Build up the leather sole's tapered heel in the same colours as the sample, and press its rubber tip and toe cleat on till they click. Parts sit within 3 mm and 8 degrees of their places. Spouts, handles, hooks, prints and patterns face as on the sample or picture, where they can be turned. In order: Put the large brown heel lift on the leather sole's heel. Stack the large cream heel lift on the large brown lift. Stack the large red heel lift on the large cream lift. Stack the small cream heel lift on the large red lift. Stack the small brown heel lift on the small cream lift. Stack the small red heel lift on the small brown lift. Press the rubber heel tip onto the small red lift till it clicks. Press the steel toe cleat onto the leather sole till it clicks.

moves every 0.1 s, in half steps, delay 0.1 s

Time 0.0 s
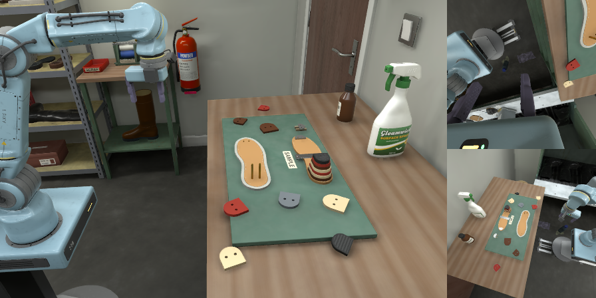C532 R452586453502600501599499485072e372544437

hold
B504500500
B513500500
B526500500
B539500500
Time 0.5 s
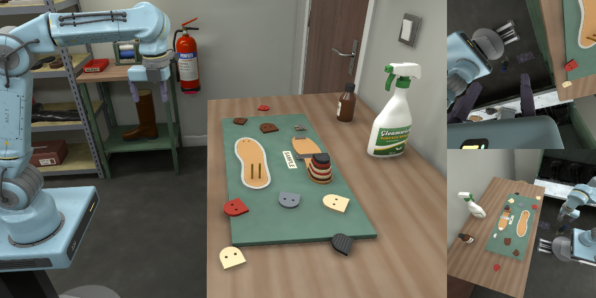C532 R457586453502600501599498485072e377544437

B549501499
B556501499
B560500499
B560500500
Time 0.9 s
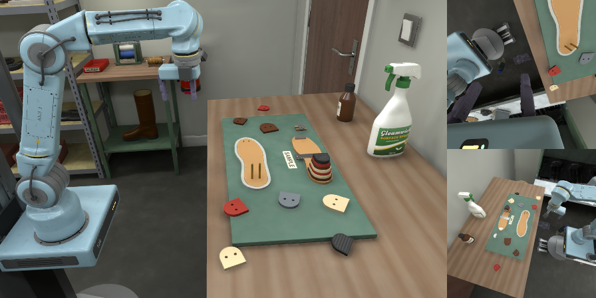C532 R481586454502600501599499485072e401544438

B557501500
B551501500
B544500499
B533500499
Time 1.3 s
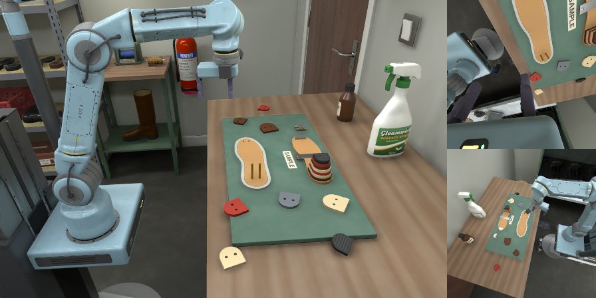C532 R504586455501600501599499485072e424544439

B521500500
hold
hold
hold
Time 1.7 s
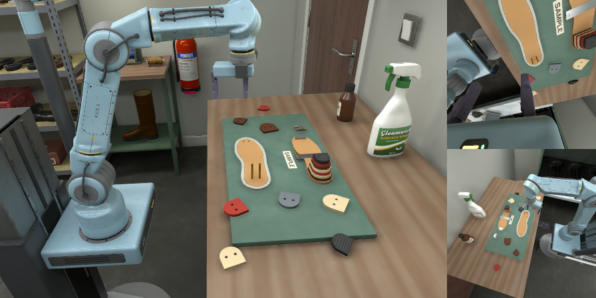C532 R509586455502600501599499485072e429544439

hold
hold
hold
hold
R500490500e500490500
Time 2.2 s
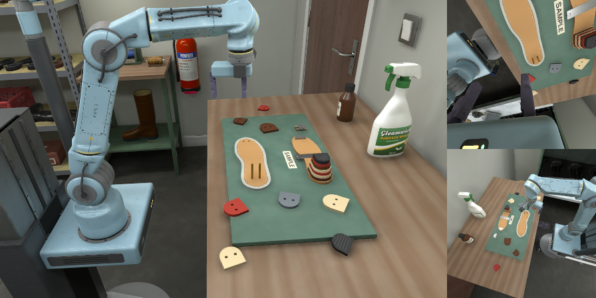C532 R509586455502600501599499485072e429544439

R500474500e500474500
R500458500e500462500
R500452500e500458500
R500452500e500458500
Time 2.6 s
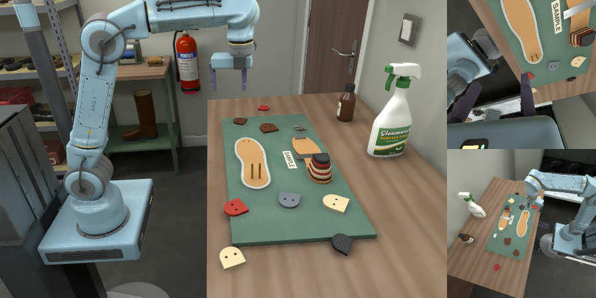C532 R509578455502600501599499485072e429537439

R500456500e500458500
R500470500e500460500
R500488500e498474501
R500498500
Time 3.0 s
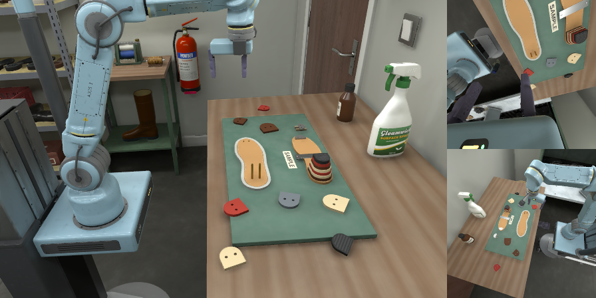C532 R509571455502600501599499484072e429529439

hold
hold
hold
R502500506
R507500512502498499500
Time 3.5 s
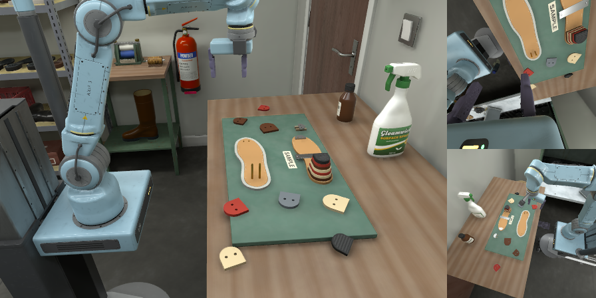C532 R509571455502600501599499484072e429529440

R516500526506496500500
R526502541508492499500
R537512559511490500500
R543522574515488499500
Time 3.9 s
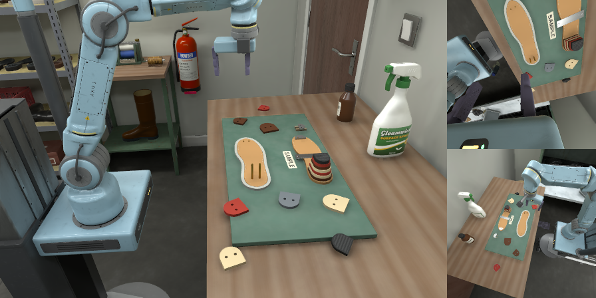C532 R514572462502600506599499489072e435532441

R548536580516486498500
R548548580517486500500
R547560578517486500500
R545568573515488501500
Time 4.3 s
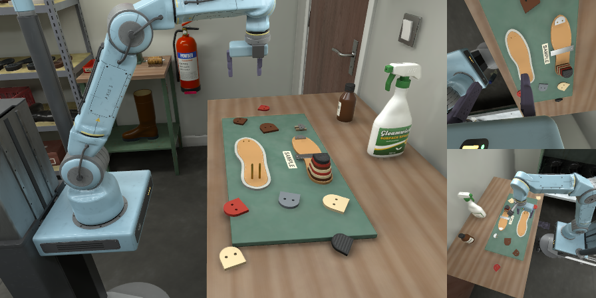C532 R524580479501598518600500499072e448538446

R541574568515488501500
R538580565513488499500
R536584561513490499500
R535586559513490501500
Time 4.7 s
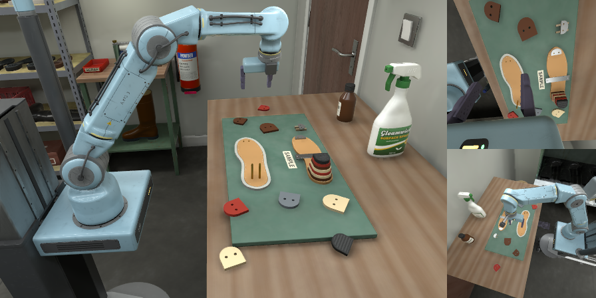C532 R533597494498596527600499508072e459547450

R533590554511490502500e554552512
R530592551511492500500e551552511
R526590546511492500500
R524584540511490502500
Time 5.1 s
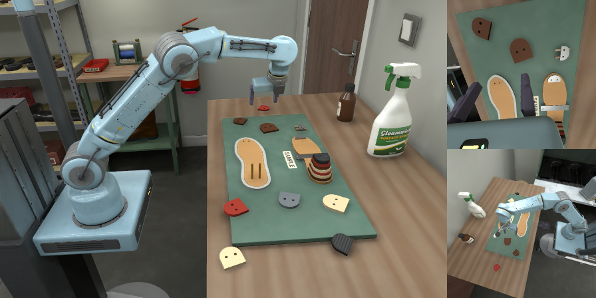C532 R540617505495593535599500514072e471559453

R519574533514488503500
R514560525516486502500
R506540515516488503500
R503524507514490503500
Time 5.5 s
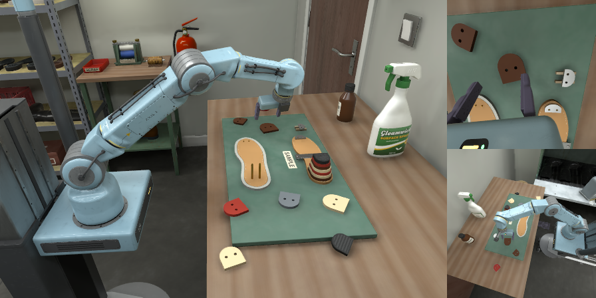C532 R543632512489589544597500524072e478569454

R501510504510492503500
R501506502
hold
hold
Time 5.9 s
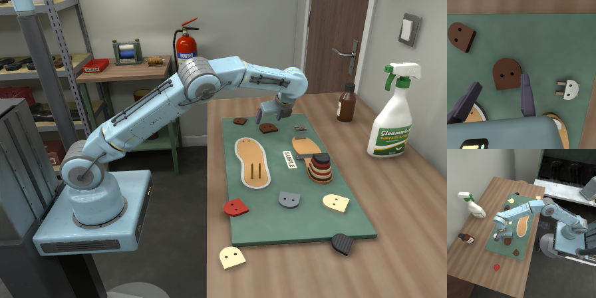C532 R544634513486586549596500528072e480572452

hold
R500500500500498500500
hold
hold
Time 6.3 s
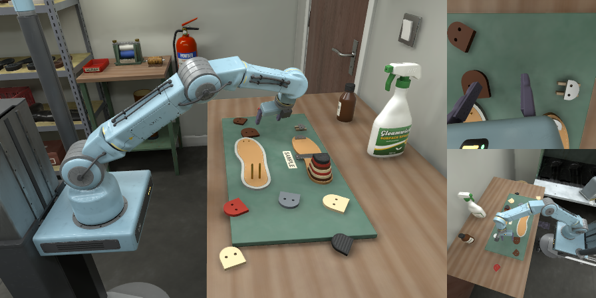C532 R544634513486586548596500529072e480572452

hold
R495498498
R487494494500502500500
R473490487
R457490478498504501500
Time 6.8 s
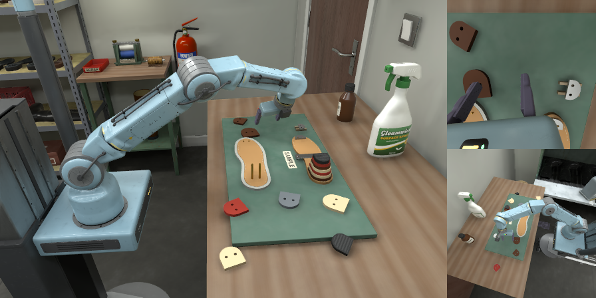C532 R542633512486586549596500528072e478568451

R444494470497506499500
R439500468497506499500
R447506473497504499500
R462510480498504501500
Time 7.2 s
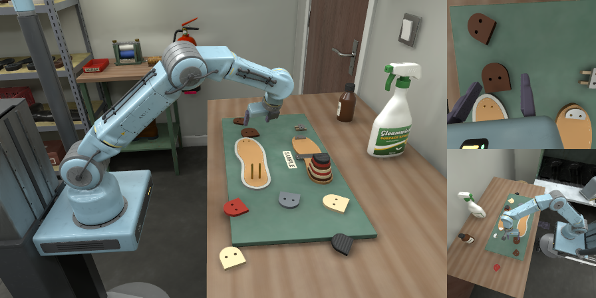C532 R530633506489587548597499524072e469556445

R479510489
R492508495
R498504501498500501500
R500502500
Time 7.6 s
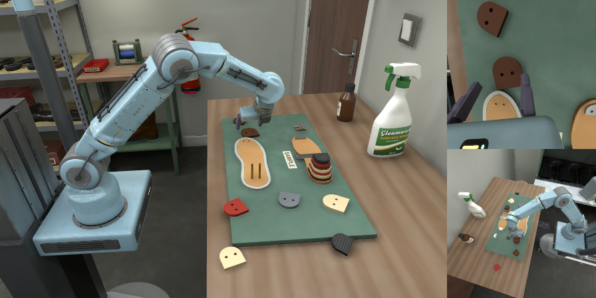C532 R526635504489587547597500523072e468554444

hold
hold
hold
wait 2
R501504502
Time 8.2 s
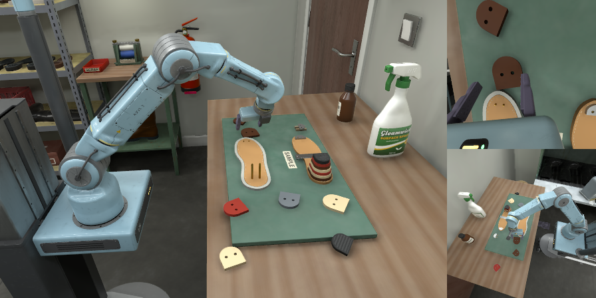C532 R526635504489588547597500523072e468554444

R500510506
R500520511500502500500e508510499
R498526511
R499526509
